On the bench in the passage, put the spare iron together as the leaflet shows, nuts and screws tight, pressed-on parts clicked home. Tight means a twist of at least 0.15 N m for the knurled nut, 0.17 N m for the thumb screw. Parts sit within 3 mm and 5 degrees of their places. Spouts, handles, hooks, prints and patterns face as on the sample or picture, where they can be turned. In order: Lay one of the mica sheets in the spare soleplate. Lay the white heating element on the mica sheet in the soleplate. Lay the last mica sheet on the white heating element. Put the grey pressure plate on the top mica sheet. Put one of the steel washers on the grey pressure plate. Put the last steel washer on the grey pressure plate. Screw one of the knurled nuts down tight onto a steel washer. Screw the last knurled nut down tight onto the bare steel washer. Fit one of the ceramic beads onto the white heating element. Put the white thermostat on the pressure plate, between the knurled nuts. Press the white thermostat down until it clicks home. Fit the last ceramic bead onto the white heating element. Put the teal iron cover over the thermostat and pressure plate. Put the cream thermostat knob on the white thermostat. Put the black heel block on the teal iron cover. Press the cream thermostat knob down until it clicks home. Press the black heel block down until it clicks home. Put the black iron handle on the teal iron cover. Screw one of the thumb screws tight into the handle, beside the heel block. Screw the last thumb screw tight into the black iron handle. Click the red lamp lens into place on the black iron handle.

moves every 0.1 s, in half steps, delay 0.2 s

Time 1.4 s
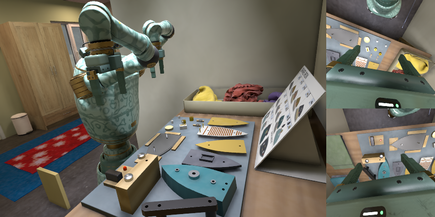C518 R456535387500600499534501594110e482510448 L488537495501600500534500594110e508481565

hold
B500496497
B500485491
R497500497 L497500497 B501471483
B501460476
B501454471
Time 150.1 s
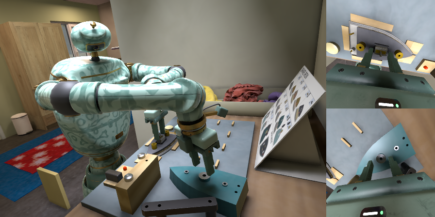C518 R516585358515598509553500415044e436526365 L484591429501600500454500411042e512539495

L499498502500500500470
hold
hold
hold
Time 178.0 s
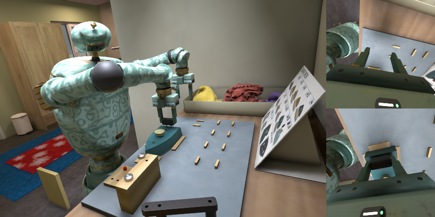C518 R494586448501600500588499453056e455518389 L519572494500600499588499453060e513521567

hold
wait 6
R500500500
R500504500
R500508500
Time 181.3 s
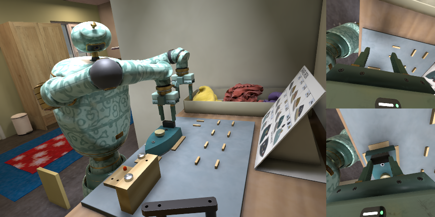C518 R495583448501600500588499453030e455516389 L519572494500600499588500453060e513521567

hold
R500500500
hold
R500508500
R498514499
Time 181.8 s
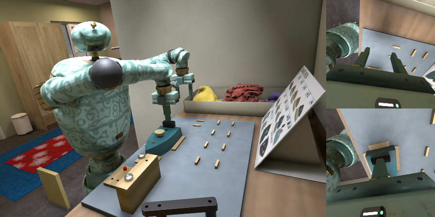C518 R495583448501600500588499453000e455516389 L519572494500600499588500453060e513521567

R497518501
R497522501
R497530501
R498538499
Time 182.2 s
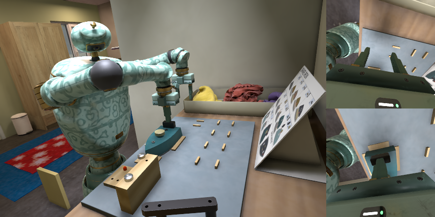C518 R495584448501600500588499453000e455517389 L519572494500600499588499453060e513521567

hold
hold
hold
hold
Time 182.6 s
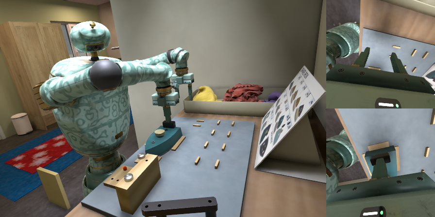C518 R495584448502600500588498453000e455517389 L519572494500600499588499453060e513521567

hold
R497516501
R497494497
R499476474500506500500
R500462447501516496500
R501470415501524496500
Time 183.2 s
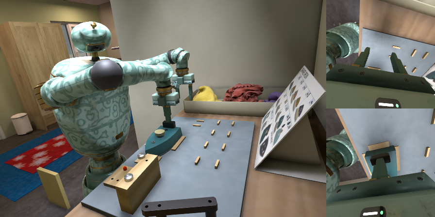C518 R495584447500600500588499453000e455517389 L519573494500600500588500453060e513521567

R503482391499530496500
R507490381500532494500
R505494381500534494537
R502496382501534496500
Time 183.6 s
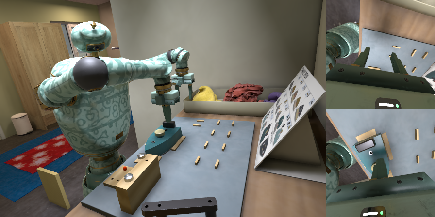C518 R495578430503600500579497439000e446514377 L519572494500600499588500453060e513521567

R503498380501534496500
R505500381502532494500
R505500381502532494500
R503502380501534496500
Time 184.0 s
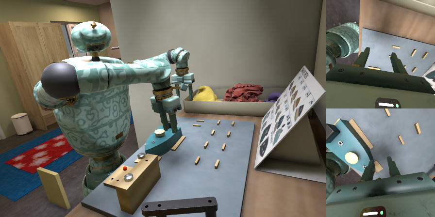C518 R496577404507600500561496421037e432515364 L519572494500600499588500453060e513521567

R503502380501534496500
R505504381502532494500
R505506381502532494500
R505508381502534494500
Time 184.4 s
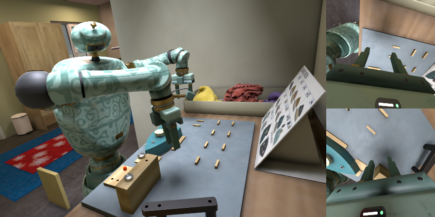C518 R497577380510599500542496409037e422518357 L519572494500600499588500453060e513521567

R504508382502532494500
R505512387502530494500
R505514398504528495500
R504516425502522494500
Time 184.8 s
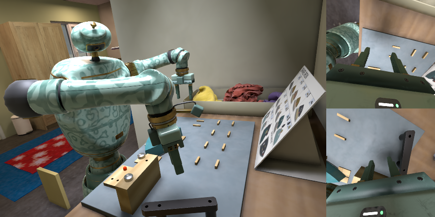C518 R498579350515599500515497401037e418521354 L519572494500600499588500453060e513521567

R504516455501514496500
R502510477
hold
R499500502498500499500
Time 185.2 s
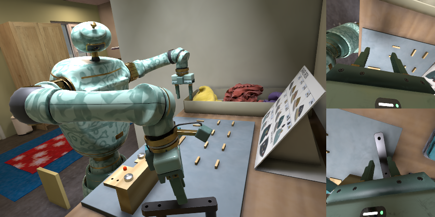C518 R499583333518598500498500400037e420525355 L519572494500600499588500453060e513521567

R499500502
hold
hold
hold
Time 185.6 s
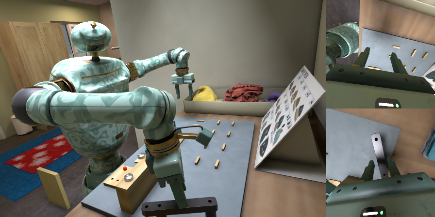C518 R499583332518598499498499400037e420525355 L519572494500600499588500453060e513521567

hold
R499518502
R502538501
R502544501
R500540500
R497532501
